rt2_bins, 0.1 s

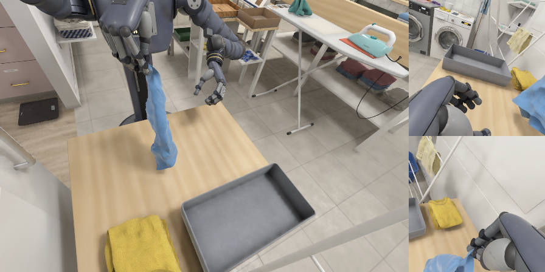R 564 -92 1162, 15 12 -98, 62 -78 0, 0, tips 14 48 123, 22 51 126, 4 48 125, -13 47 122, -28 49 110. L 470 117 956, 30 -77 -57, -94 -35 -1, 41, tips 15 -19 124, 21 -74 126, 4 -75 125, -13 -75 121, -28 -77 109. Base. Camera 929 -160 1389, -52 36 -77, 44 89 12

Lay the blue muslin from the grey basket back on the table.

0 128 127 129 127 128 114 255 128 128 128 128 128 128 128 128 128 128 128 128 128 128 128 128 123 128 125 127 136 146 128 128 128 128 128 128 128 128 128 128 128 128 128 128 128 128 128 128
